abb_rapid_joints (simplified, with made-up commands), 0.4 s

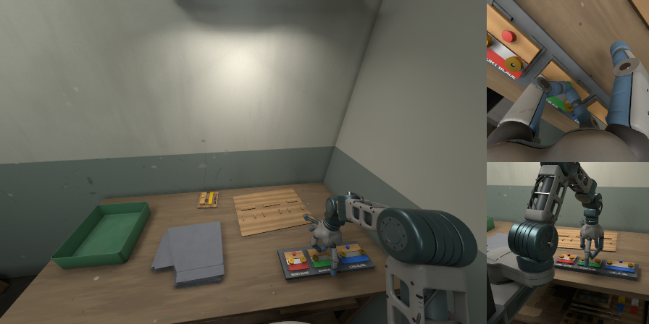R joints 105 -93 29 105 0 46 79, 400 -241 64, 1 0 -100, -1 -100 0, 0, tips 0 -8 157, 97 0 156, 0 7 157, -98 0 155. Torso joints 575. Base. Camera 26 153 770, 85 -10 -52, -12 -99 0
MoveAbsJ [104.7,-92.9,29.5,104.5,0.2,45.8,78.8], v10, fine, tool0;
g_MoveTo 0.0;
Set_thumb [0.0,-7.9,156.5];
Set_index [97.3,0.0,155.5];
Set_middle [0.0,6.8,156.8];
Set_ring [-97.5,0.0,155.5];
Set_torso [574.7];
Set_base [0.0,0.0,0.0];

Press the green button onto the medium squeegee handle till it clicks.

MoveAbsJ [104.4,-92.6,28.3,104.8,-0.1,46.9,79.0], v20, fine, tool0;
Set_thumb [0.0,11.9,143.7];
Set_index [97.4,0.0,155.5];
Set_middle [0.0,-24.5,133.2];
Set_ring [-97.2,0.0,155.7];
Set_torso [573.8];
